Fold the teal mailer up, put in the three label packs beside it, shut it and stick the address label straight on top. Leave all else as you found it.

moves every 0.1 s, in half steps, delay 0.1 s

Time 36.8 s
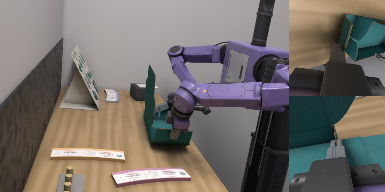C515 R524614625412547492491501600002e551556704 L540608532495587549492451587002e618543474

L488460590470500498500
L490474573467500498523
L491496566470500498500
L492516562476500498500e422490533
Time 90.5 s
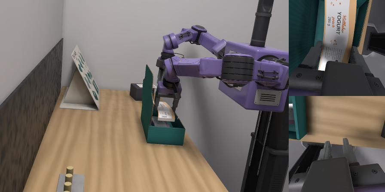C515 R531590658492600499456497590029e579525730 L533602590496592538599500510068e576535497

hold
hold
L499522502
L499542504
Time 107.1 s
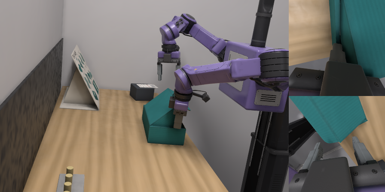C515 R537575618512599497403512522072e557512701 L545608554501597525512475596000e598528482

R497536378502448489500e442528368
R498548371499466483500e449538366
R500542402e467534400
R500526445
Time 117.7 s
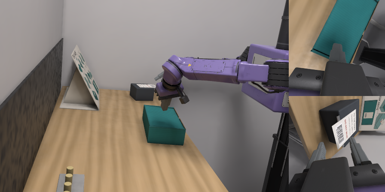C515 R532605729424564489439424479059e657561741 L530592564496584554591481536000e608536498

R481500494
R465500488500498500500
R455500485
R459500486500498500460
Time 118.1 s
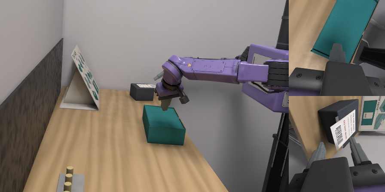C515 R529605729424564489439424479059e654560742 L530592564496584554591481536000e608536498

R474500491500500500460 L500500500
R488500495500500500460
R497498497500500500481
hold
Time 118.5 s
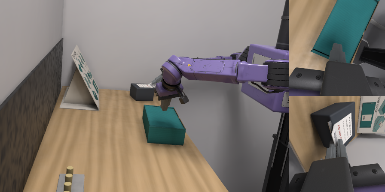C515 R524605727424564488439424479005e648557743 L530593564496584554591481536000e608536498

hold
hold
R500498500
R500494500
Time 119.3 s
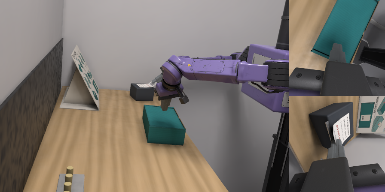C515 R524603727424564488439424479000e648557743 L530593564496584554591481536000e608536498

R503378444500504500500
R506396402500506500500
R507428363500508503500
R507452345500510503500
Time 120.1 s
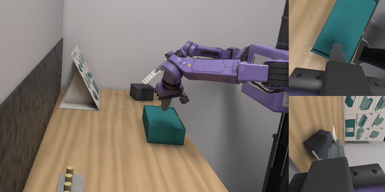C515 R526579694423563494438423483000e637550744 L530592564496584554591481536000e608536498

R512498333499510502500
R512502333499508502500
R512504333499508502500
R512506333499508502500
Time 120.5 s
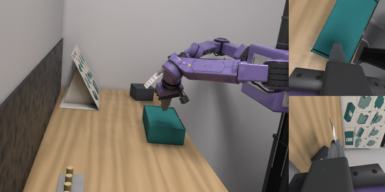C515 R527579667422562498438423486000e614537739 L530592564496584554591481536000e608536498

R513508332499508502500e352426359
R515512330497508500500e368442344
R515512330497508500500e387454328
R515514330499508502500e406468321
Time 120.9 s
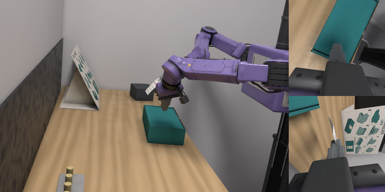C515 R529580636422562503438422490000e585522711 L530593564496584554591481536000e608536498

R515514330499506502500e427480315
R517516330500506500500e447492317
R516514332499506502500e466502320
R517514340500506500500e482510331
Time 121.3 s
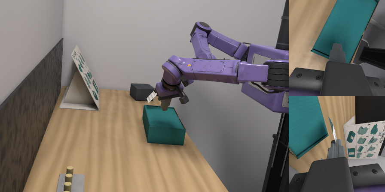C515 R531582612421562506438422493000e576520688 L530593564496584554591481536000e608536498

R513510384e493512380
R508506436
hold
hold
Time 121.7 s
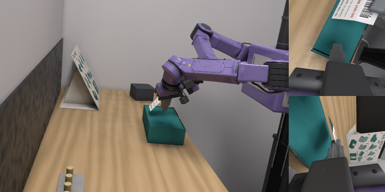C515 R533584591422562509438422495000e574521665 L530593563496584554591481536000e608536498

hold
hold
R498524499
R500546500
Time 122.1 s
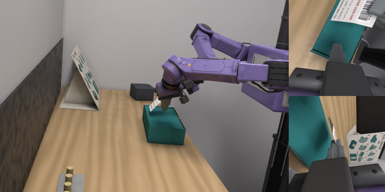C515 R533584591422562508438422495000e574521665 L530592564496584554591481536000e608536498

R512560505
R524558505e495524490 L498502509
R534556503e496522486 L487510542
R534556503e496526483 L476520580
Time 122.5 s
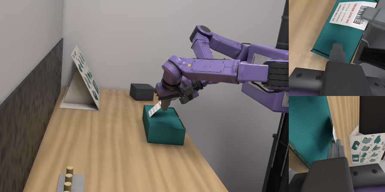C515 R535592591422562508438422495000e573524663 L530593564496584554591481536000e608536498

R527554502e496524483 L467530612
R520554504e496526486 L465540623e436522577
R513548503 L471554623
R507538501 L480566612
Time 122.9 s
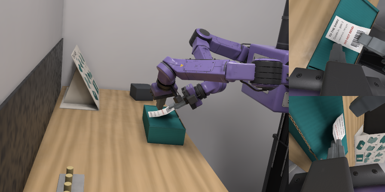C515 R540601591422562508438422495000e572528661 L526597578496584554591481536000e600538507

R506524500 L489562577
R503510500 L495552543
L498532514
R503502500500500500500
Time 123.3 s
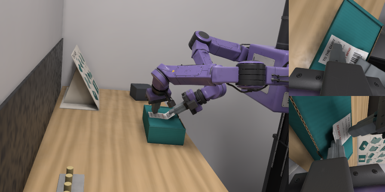C515 R540606592421561508438422495000e572531659 L523607593496584554591481536000e593543517

hold
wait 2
R497500500500500500500
hold
hold
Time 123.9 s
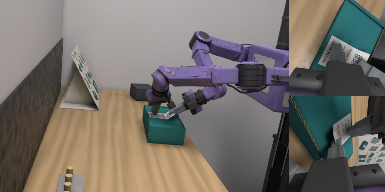C515 R540606592421561508439421495000e572531659 L523607593495584555591481536000e593543517

hold
R497500500500500500513
hold
R500502500
R500502500
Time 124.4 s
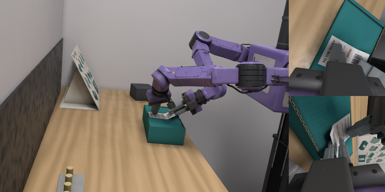C515 R540606592421561508439421495013e572531659 L523607593495584555591481536000e593543517

R504502501
R517502502500500497500
R533502502
R548502502e504492490
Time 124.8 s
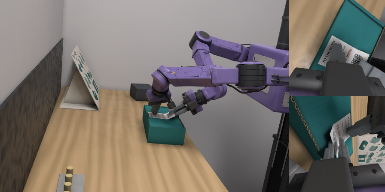C515 R541606592421561508439421496013e572531659 L523607593495584555591481536000e593543517

R556488509e505482494
R550456522501500498500e507462514
R536430544501500498540e509442542 L502506501
R514424576501500498540e507438583 L509490502
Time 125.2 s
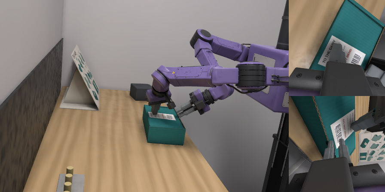C515 R550604593421561507438421495013e573528658 L523607593495584555591481536000e593543517

R498434604500500500540e510450611 L526480504
R488448621500500500540e514462634 L553482506
R484454629500500500540e523474644 L564496505
R483458630500502500540e534484651 L550520503
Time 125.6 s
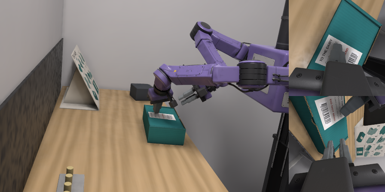C515 R551593607422562507438422495031e574519674 L526605594495584554591481537000e594541515

R483466615502502501540e537492638 L526532501
R489478577
L504510501
L511492502
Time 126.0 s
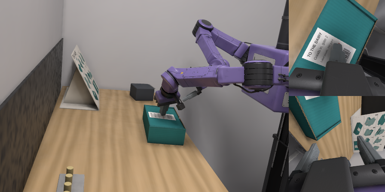C515 R549587626421561507438422495093e579517696 L532607594495584554591482537000e596540511

L527480502
R498500499500500500500 L551482505
L561494505
L551518505
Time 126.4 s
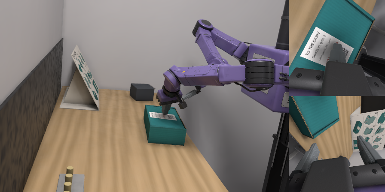C515 R548587627421561508438422495093e580517698 L535606594495584554591481537000e598538509

L526532501
L507528501
L500506500
L500482500e503496497
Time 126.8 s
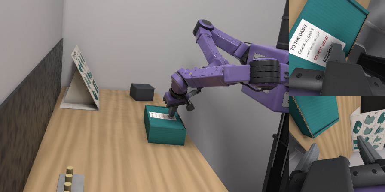C515 R548587627421561507438421495093e580517698 L542608595495584555591481537000e600538507

L500452484e512486486
L496420449
L498404408500500500540
L504412376500500500540
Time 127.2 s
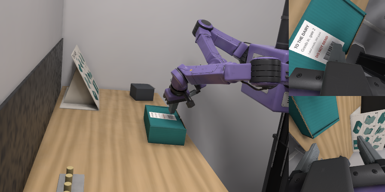C515 R548587627421561507438422495093e580517698 L541602593496584554591481537000e601536505

L508426359500500500540e576486431
L510440350500502500540e577496435
L510454363500502500540e571502445
L509472407498502499522e543502469
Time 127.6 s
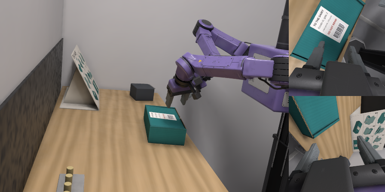C515 R548587627421561507438421495093e580517698 L542589571495584554591482537072e613532494

L505486454
hold
hold
hold
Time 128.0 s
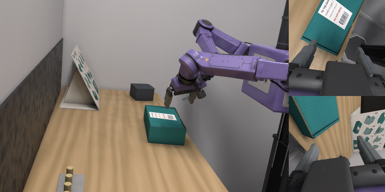C515 R548587627421561508438421495093e580517698 L544585560496584554591482536094e619533489

R500500500
hold
hold
hold
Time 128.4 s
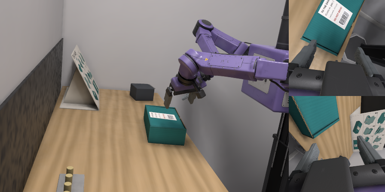C515 R548587627421561508438421495093e580517698 L543585560496584554591481536094e619533490

hold
hold
hold
hold
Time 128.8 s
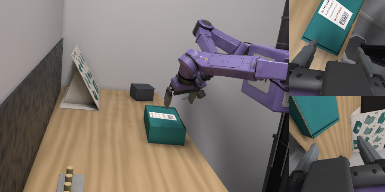C515 R548587627421561507438421495093e580517698 L543585560496584554591481536094e619533490

hold
hold
hold
hold
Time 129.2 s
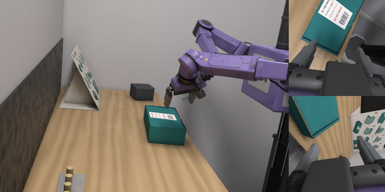C515 R548587627421561508438421495093e580517698 L543585560496584554591481536094e619533490

hold
hold
hold
hold
